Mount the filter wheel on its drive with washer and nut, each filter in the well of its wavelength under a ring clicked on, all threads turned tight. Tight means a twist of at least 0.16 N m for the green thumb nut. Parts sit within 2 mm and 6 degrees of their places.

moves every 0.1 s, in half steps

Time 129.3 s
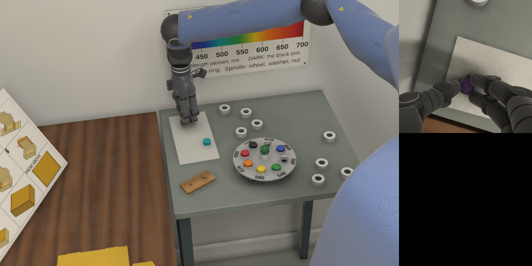C540 R472802634500600501540500408013t500481677i515516678m485516678e568680589

R522468482500496500500
R544472465500492500500
R570470446499488499500
R591468431499484499500e598452531
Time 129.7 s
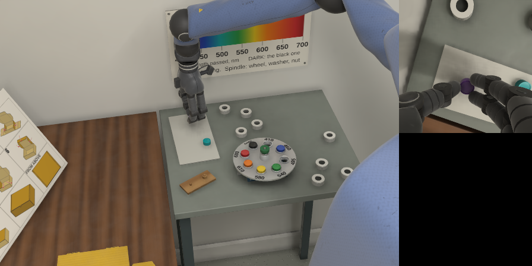C540 R480796628500600501544501410013t500481677i515516678m485516678e579673593

R600468422497482500500e607450529
R604472418497482500500
R604476418499482499500
R603476420499482499500
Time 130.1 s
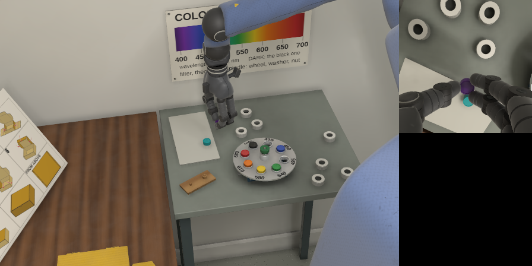C540 R501790612499600501555502417013t500481677i515516678m485516678e603662598

R602478418497480497500e593470509
R604480418497480497500e589472504
R601490421497482497500e583480504
R591498428497484497500e576490505
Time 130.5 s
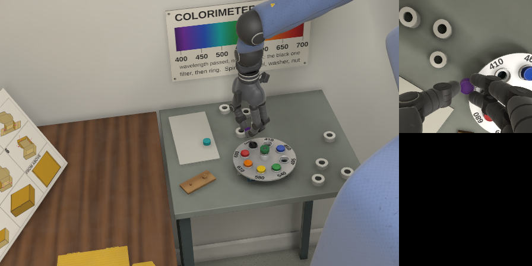C540 R523787596499600501566501425013t500481677i515516678m485516678e623656600

R568508447497488497500e555502506
R544514465499492499500e532508505
R520510481499496499500
hold
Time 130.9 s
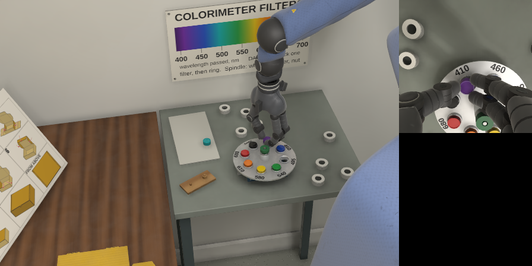C540 R534789588499600501571501430013t500481677i515516678m485516678e631656600

hold
R499498499499500499500
hold
R500498497
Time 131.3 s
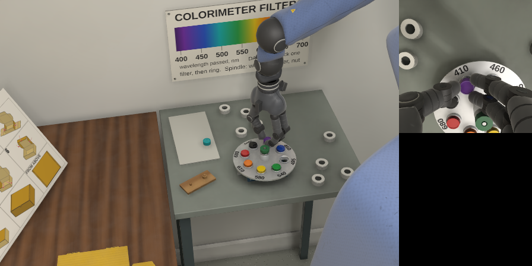C540 R534789588500600500571500430013t500481677i515516678m485516678e631656600

R499500496
R500500494
R500502494
R499502496
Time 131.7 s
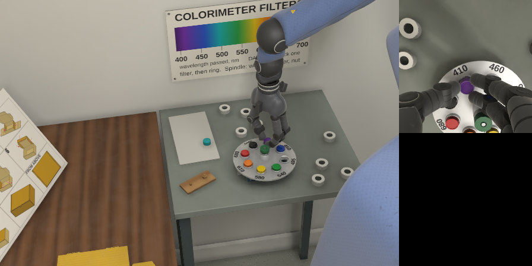C540 R534790587500600500571500430013t500481677i515516678m485516678e631656600

R499502499
R499502499
hold
hold
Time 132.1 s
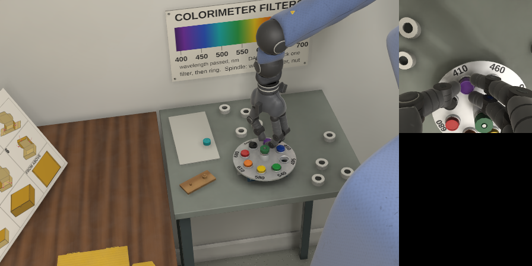C540 R534790587500600500571500430012t500481677i515516678m485516678e631657600

hold
R500500497500498500500t500504499i500497499m500497499
Rt500501500i500499500m500499500
Rt500499500i500502500m500502500
Rt500498499i500503500m500503500
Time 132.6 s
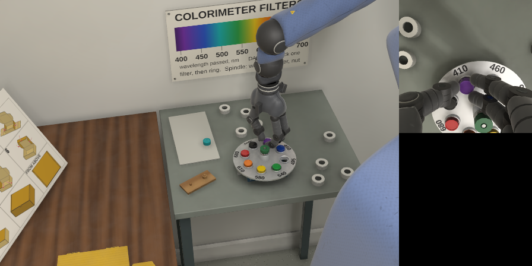C540 R534790587500600500572500430014t500479677i515516678m485516678e631657600

Rt500497499i500505500m500505500
Rt500498500
R500486497m500502500
R496470498501502501500m500502500
